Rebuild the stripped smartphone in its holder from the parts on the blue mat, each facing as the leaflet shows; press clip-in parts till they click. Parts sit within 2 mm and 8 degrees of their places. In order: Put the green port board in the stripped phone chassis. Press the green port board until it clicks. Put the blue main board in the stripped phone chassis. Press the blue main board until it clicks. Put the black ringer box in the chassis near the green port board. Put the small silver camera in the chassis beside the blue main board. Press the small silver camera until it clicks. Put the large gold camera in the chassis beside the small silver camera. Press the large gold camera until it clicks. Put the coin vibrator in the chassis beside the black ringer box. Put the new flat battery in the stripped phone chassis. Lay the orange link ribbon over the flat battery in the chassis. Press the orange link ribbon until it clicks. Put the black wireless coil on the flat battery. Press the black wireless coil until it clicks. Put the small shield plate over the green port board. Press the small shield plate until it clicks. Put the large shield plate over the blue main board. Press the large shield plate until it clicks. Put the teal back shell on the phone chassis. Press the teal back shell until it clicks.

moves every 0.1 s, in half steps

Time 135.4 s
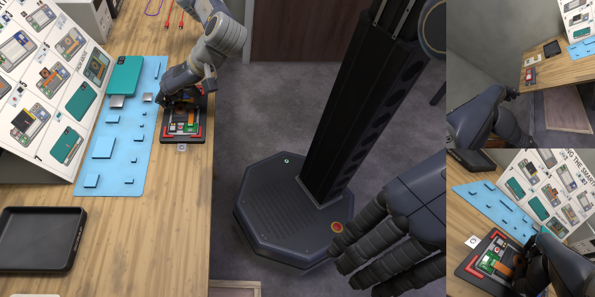C554 R472638383500600506400500502016t517525607i517567608m507544566r490541559l478541553e481604454 L542577280500600501589500545096t515512623i521394624m504394625r487393622l472396602e609588281

hold
R501504502500502500500
R501504502
hold
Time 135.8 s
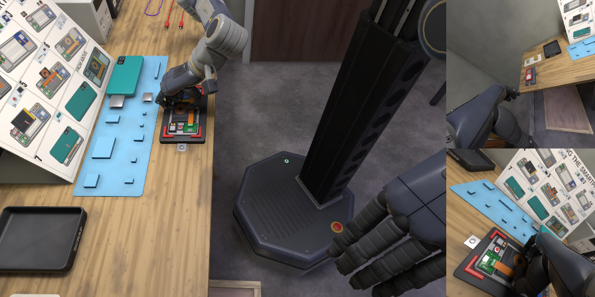C554 R472639383499600505400499503016t517525606i517567608m507544566r490541559l478541553e482604454 L542577280500600501589500545096t515512623i521394624m504394625r487393622l472396602e609587281

hold
Rt500501499i500498499
Rt499500500i500499500
Rt500498500i500501500
Rt500497500i500503500
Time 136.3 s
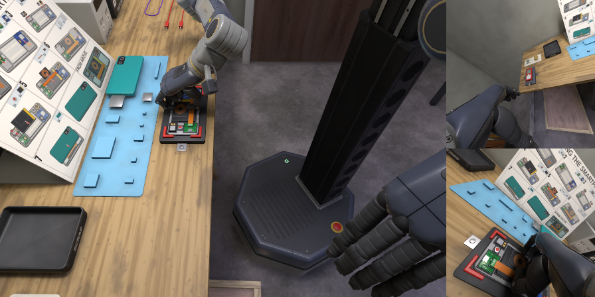C554 R472639383499600505400499503016t516525606i517567608m507544566r490541559l478541553e482604454 L542577280500600501589500545096t515512623i521394624m504394625r487393622l472396602e609588281

Rt500495501i500505500
Rt500496500
Ri499502500
hold
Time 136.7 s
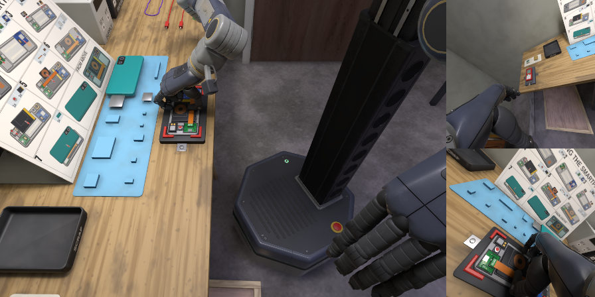C554 R472639383500600506400499503023t516520606i517572608m507544566r490541559l478541553e482604454 L542577280500600501589500545096t515512623i521394624m504394625r487393622l472396602e609588281

R501496502
R501490502t499499501
R506484503498500497500t500501500i500501500m500500502r500500502l500500502
R518482503495500491500m500500505l500499504
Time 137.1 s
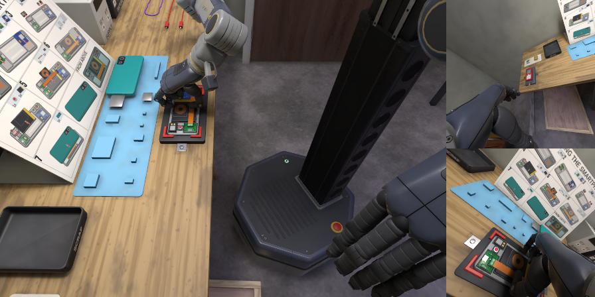C554 R473637383502600505400501503023t516520606i517572608m507544568r490541560l478541554e482604454 L542577280500600501589499545096t515512623i521394624m504394625r487393622l472396602e609587281

R527488503493500488500m500500506
R533500504493500483500r500500502l501499503
R527504503495500487500m500500503r500500502l501499502
R513502502497500495500r500500502l501500502
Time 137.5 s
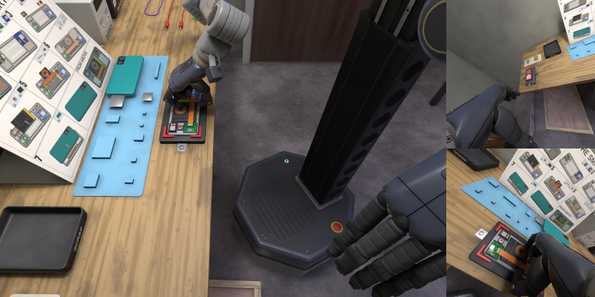C554 R479636383511599500401511503022t516521606i517573608m507544573r490541563l479539558e485607455 L542576280500600501589500545096t515512623i521394624m504394625r487393622l472396602e609587281

Rr500500502
R501502502r500500502l500500501
hold
Rr500499501
Rr500499501
hold
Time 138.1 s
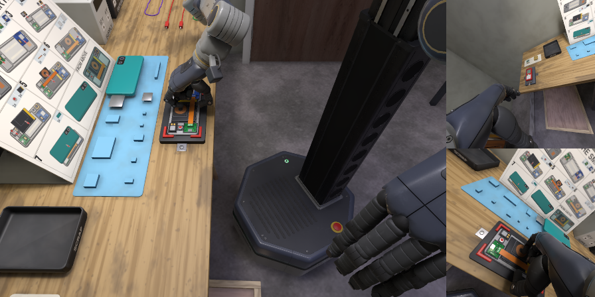C554 R479637383511599500401511503022t516521606i517573608m507544574r490540566l478539560e485607455 L542577280500600501589500545096t515512623i521394624m504394625r487393622l472396602e609587281

hold
R499502503499500498500
R499508503e499498505
R501512502e499498505
R501516502
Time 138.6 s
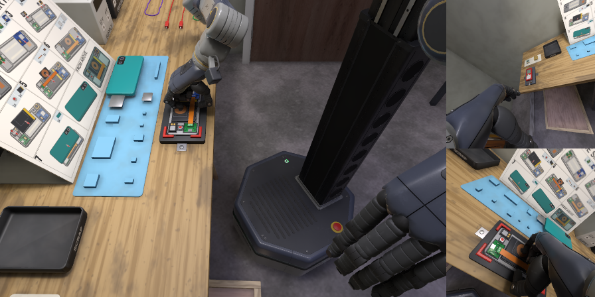C554 R479638383512599500401512503022t516521606i517572607m507544574r490540566l478539560e485607456 L542577280500600501589500545096t515512623i521394624m504394625r487393622l472396602e609588281

R501518502
R504520502501500497500
R505518501i499502503
R505516501i499503504
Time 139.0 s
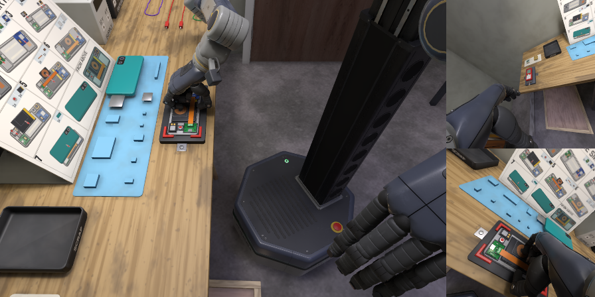C554 R478639383510599499401510504021t516521606i517570604m507544574r490540566l478539560e486607457 L542577280500600501589500545096t515512623i521394624m504394625r487393622l472396602e609588281

Ri499503505
Ri499504506
R505514501t500499500i498506506
R505500501i498507506
R505488501501498495500i498507506
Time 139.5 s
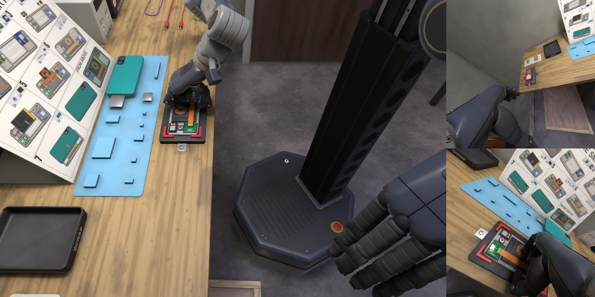C554 R479638383511599499401511503023t516520606i517572607m507544574r490540566l478539560e486607456 L542577280500600501589500545096t515512623i521394624m504394625r487393622l472396602e609588281

R496480505501490497500i499506504
R486476508502480499500
R476478514501460502500i500498498e487460549
R464482518500442504500i501496496e492446578
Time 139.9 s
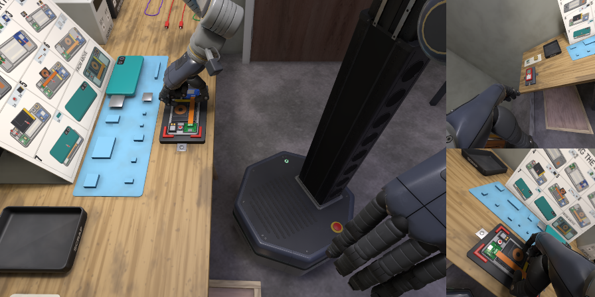C554 R475634384511599502402511486025t517520606i516577611m507544574r490540566l478539560e483602461 L542577280500600501589499545096t515512623i521394624m504394625r487393622l472396602e609587281

R456488523499430505500e506436598
R451494523499422505500
R448496523498418504500
R450498522496420505500
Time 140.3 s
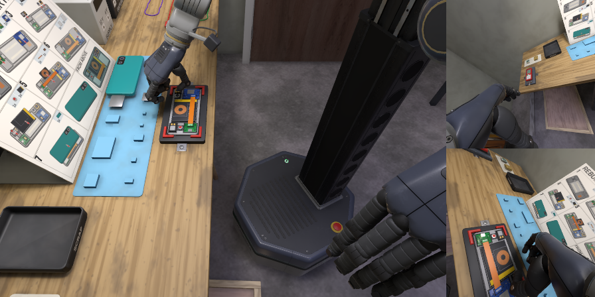C554 R466632388505600507420508440024t516520606i517574607m507544574r490540566l478539560e485588482 L542576280500600501589500545096t515512623i521394624m504394625r487393622l472396602e609587281

R453500522494426506500e507414556
R457504522493434504500e498418536
R458504519495438503500e494444517
R460506518495440503500e494480501
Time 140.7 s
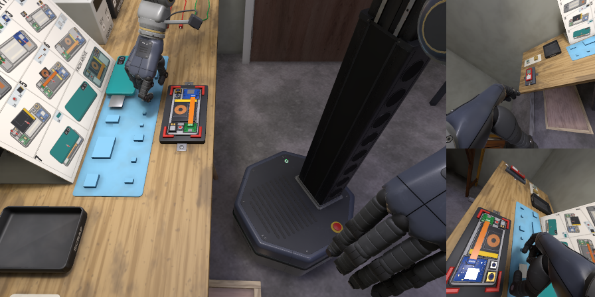C554 R454633393499600504468504405024t516520606i517574607m507544574r490540566l478539560e485572490 L542576280500600501589500545096t515512623i521394624m504394625r487393622l472396602e609587281

R462508515494446501500e497510495
R474510511494458501500e496520489
R485510506497474502500
R496506505498488501500
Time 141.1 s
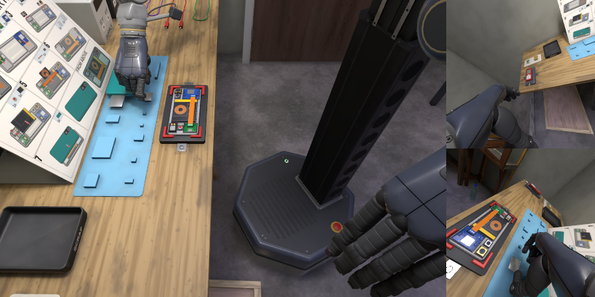C554 R448635396497600500498500400024t516520606i517574607m507544574r490540566l478539560e485574488 L541576280500600501589499545096t515512623i521394624m504394625r487393622l472396602e609587281

R501502502
hold
R501500502
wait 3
R501504502
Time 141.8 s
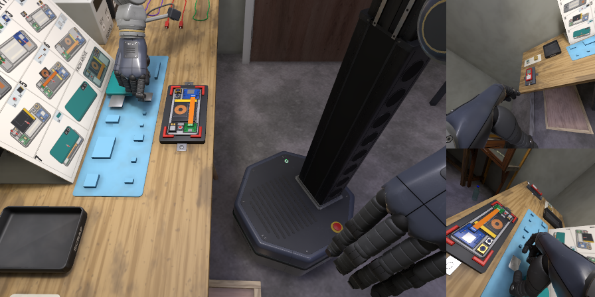C554 R448636396497600500501500400024t516520606i517574607m507544574r490540566l478539560e485575488 L542576280500600501589499545096t515512623i521394624m504394625r487393622l472396602e609587281

R503510501
R502518499
R500524500501502502500
R501520502
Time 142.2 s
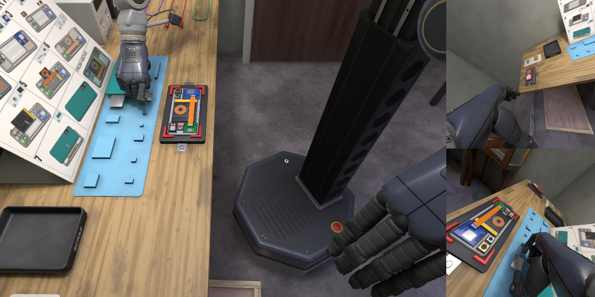C554 R447640396496600500500500400024t516520606i517574607m507544574r490540566l478539560e485577487 L542576280500600501589500545096t515512623i521394624m504394625r487393622l472396602e609587281

R503512501
hold
hold
hold
Rt501507500i501495500
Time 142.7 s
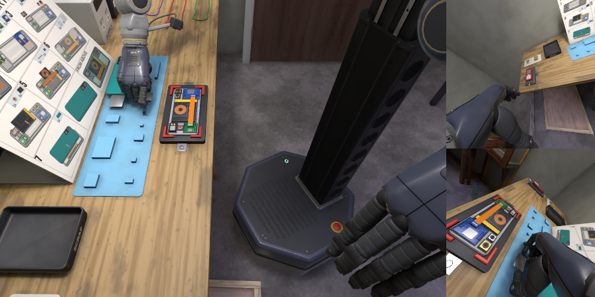C554 R448641396496600500500500400024t516520606i517574607m507544574r490540566l478539560e485578487 L542576280500600501589500545096t515512623i521394624m504394625r487393622l472396602e609587281

Rt501509500
Rt500506500i500495500
R501500502t500501500i500496500
Rt500495500i500499500
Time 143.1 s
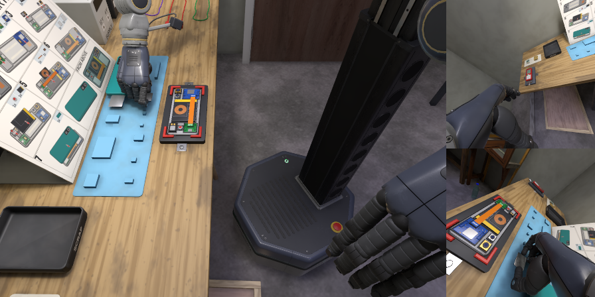C554 R448641396496600500500500400014t517527606i517568608m507544574r490540566l478539560e485578487 L542576280500600501589500545096t515512623i521394624m504394625r487393622l472396602e609587281

Rt500498499i500498499m500500498r500500499l501500498
Rt500501499i501497499m500500497r500500497
Rm500500497l501500497
Rt500499501i500501501m499500502r500500502l500500501
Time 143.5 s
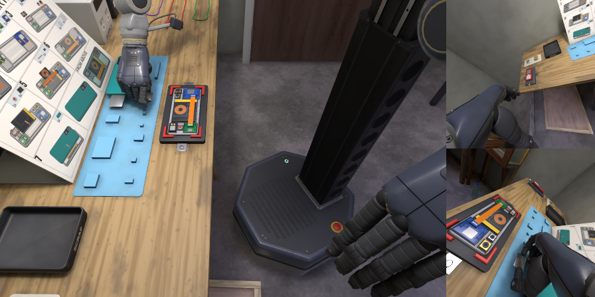C554 R448641396496600500500500400014t517526606i518566607m507544571r490540563l479539557e485578487 L542576280500600501589500545096t515512623i521394624m504394625r487393622l472396602e609587281

Rt500501500i500499500r500500502
Rt500502500i500498500m500500499r500501499l500501499
Ri500497499r500500497l501500497
Rt500502499m500500497r500500497l501500497
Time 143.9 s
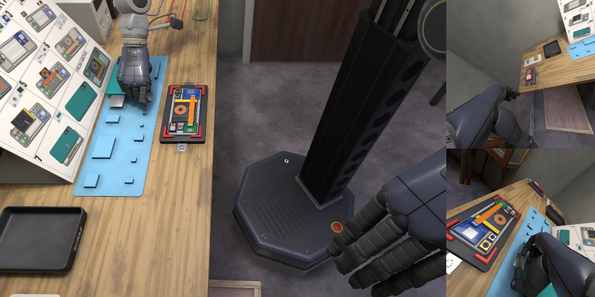C554 R448641396496600500500500400014t517526606i517566607m506544571r490540563l479539556e485578487 L542576280500600501589500545096t515512623i521394624m504394625r487393622l472396602e609587281

Rt500502499m500500497r500500497l500500498
Rm500500497l500501498
Rm500500497r500501498
hold
hold
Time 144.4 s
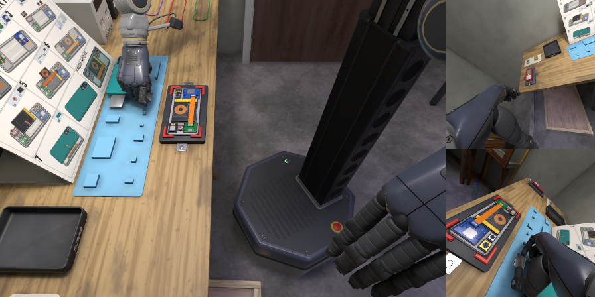C554 R448641396496600500500500400013t517527606i517566607m506544567r490541560l479540554e485578487 L542576280500600501589500545096t515512623i521394624m504394625r487393622l472396602e609588281

R502496499
R502490499500502500500
R507480496500508500500e496482505
R514470492500518500500
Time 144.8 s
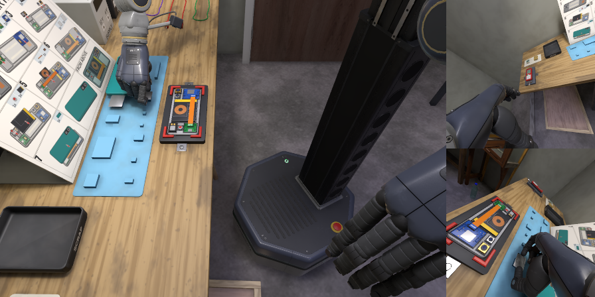C554 R448639395496600500497500400013t517527606i517566607m506544567r490541560l479540554e485576488 L541577280500600501589499545096t515512623i521394624m504394625r487393622l472396602e609588281

R527470482500534500500e502484508
R539476471500550500500t500502499i501496499r500501499e512522500
R545482462500558500500e523576484
R546486460500564500500e525604463
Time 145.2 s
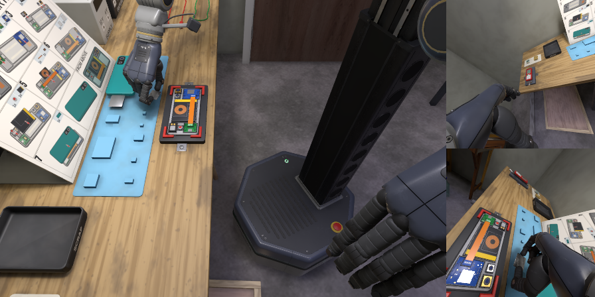C554 R456634389497600502464501407012t517527606i518566607m506544567r490542559l479540554e488582488 L542576280500600501589500545096t515512623i521394624m504394625r487393622l472396602e609587281

R546490460500570500500e510598441
R548494456500576500500
R554500453501580502500
R555504452501582502500
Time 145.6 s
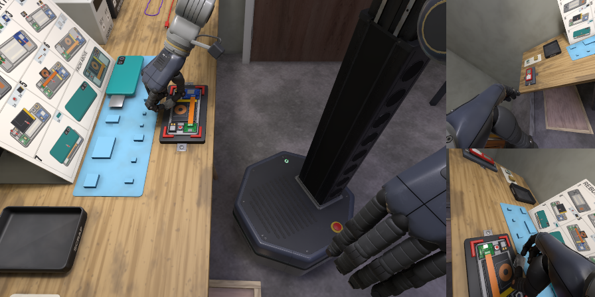C554 R466633379498600503420500441012t517527606i518566608m506544567r490542559l479540554e488602470 L542576280500600501589500545096t515512623i521394624m504394625r487393622l472396602e609587281

R554506453500578500500
R550512459500572500500e499544367
R542518469503558501500
R530518480503538501500
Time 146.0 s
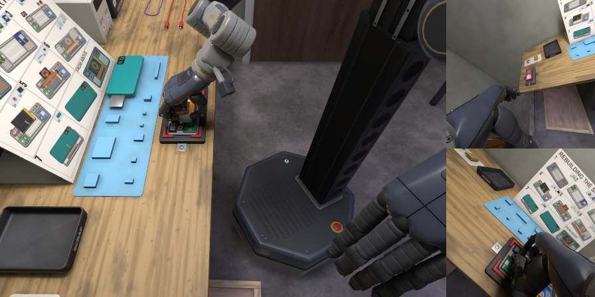C554 R477635370499600503400500490012t517527606i518566608m506544567r490542559l479540554e488613443 L542577280500600501589499545096t515512623i521394624m504394625r487393622l472396602e609587281

R517516490500522500500
R508510498500510500500
hold
hold
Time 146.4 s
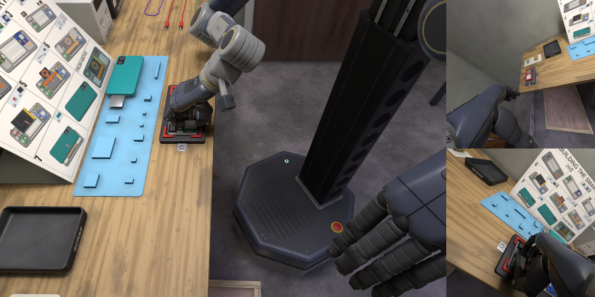C554 R479637368500600503400500501012t517527606i518566608m506544567r490542559l479540554e490614438 L542577280500600501589500545096t515512623i521394624m504394625r487393622l472396602e609587281

hold
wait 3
R499500503
R499502503500502500500
R499506503
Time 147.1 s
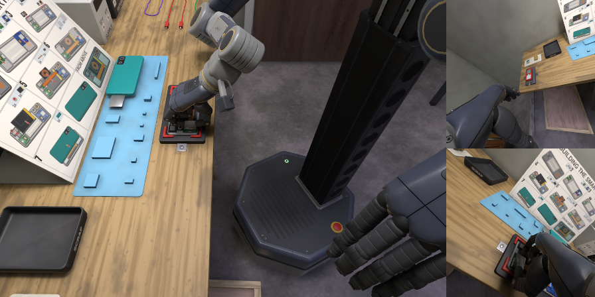C554 R479638368500600503400500501012t517527606i518566608m506544567r490542559l479540554e490614438 L542577280500600501589500545096t515512623i521394624m504394625r487393622l472396602e609588281

R498508501500502500500
R499506503
R501504502498502501500
hold
